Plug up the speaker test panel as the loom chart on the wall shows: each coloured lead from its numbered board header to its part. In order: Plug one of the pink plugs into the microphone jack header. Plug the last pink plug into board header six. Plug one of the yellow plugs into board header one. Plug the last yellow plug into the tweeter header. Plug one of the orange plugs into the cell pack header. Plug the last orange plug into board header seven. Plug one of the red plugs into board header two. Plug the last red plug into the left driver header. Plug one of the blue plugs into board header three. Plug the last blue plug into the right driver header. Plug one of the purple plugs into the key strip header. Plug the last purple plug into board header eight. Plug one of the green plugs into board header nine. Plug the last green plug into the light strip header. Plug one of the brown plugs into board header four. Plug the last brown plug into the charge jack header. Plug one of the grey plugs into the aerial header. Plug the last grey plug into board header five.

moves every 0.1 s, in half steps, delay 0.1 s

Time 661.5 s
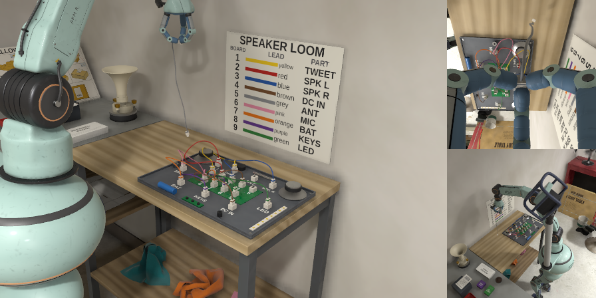C522 R466552596500600501594500534009t500487632i511507632m491505631e423482520

R507500483
R503500495
hold
hold
R502514499
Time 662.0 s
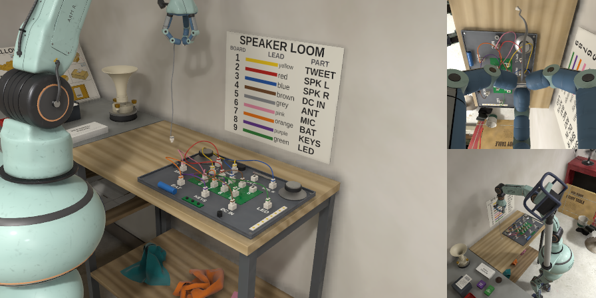C522 R468552593500600500594500534009t500487632i511507632m491505631e423482519

R506530495
R517546486
R529552475
R545554461
R559548452i491492492m504496497
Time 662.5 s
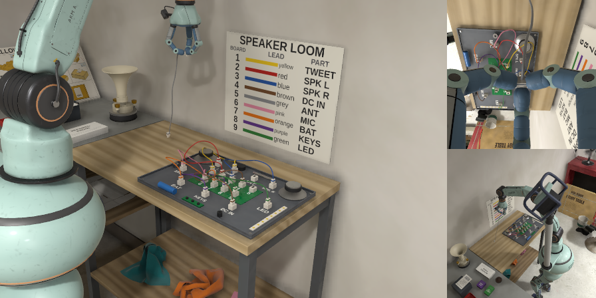C522 R473563588500600500594500534009t500487632i511507632m491505631e426482518

R565544446
R566544442i492492493m503497498
R565544444i492492492m504496497
R565548444t500508494i490491491m505496496
R562556446500500500500t500509493i489490490m507495495
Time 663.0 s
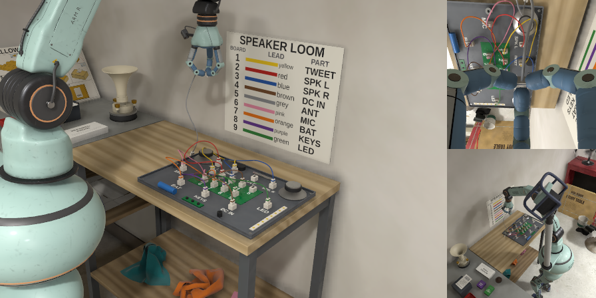C522 R491575573499600501594500534009t500487632i511507632m491505631e434484516

R557558450501502502500t500508494i490491491m505496496
R554564453504502505500t500507495i492492492m504496497
R551568455505502506500i492492493m503497498
R550574457505502506500
R547578459507502505500
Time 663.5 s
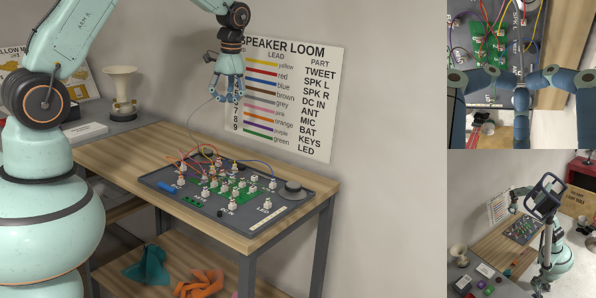C522 R506593560495600504594504533009t500487632i511507632m491505631e447491515

R544580462507504505500i491492492
R541582465505504506500t500509494i490491491m505496496
R536580469505502506500i489490490m506495496
R533580471505502503500i490491491m505496496
R529572475504502502500t500508495i491492492m504497498
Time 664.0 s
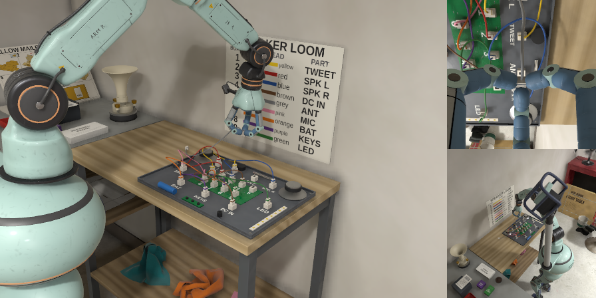C522 R517615551489599509595508531008t500487632i511507632m491505631e462504514

R523560480503502503500
R515542487t500507495i492492492m503497498
R509526492502500499500i492492493
R503514495
hold
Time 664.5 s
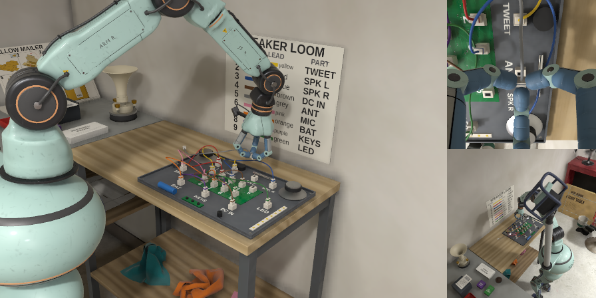C522 R522627547487599511595509530009t500487632i511507632m491505631e468511514

hold
hold
R497516503t500506496i494493494m501498500
R494534502t500505497i495494495m499499501
R494544502t500504497m498500501
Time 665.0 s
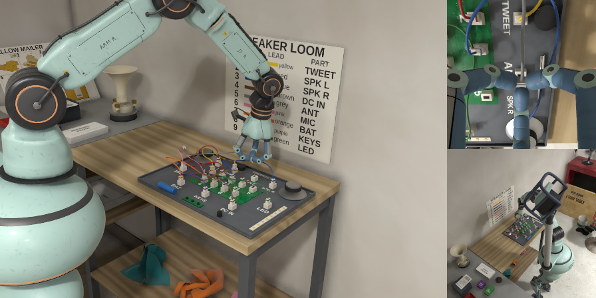C522 R521631547488599511595509530009t500487632i512507632m491505631e469513514

R494546502i496495496
R496540501t500504498
R500534500i495497498m503499498
R502518499i496497498
R505506496t500502499i497498499m501500499
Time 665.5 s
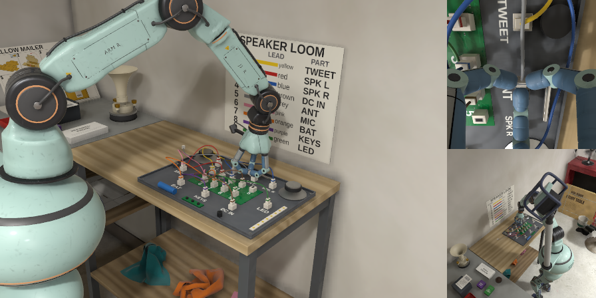C522 R520641547487599511595509530009t500487632i512507632m491505631e472518516

R506500495t500503499m501500499
R505498496499500498500i496497498
R505496496497500497500i496497497m502499499
R506496495497500497500i496497497m501500500
R506496495497500497500i497497498m500500501
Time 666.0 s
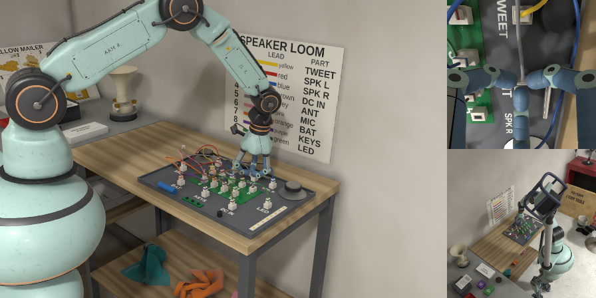C522 R522640546489599510595507530009t500486633i512508633m492505630e472518516

R505498496497500497500
R505498496496500495500
R505496496496500495500
R505496496496500495500
R505498496
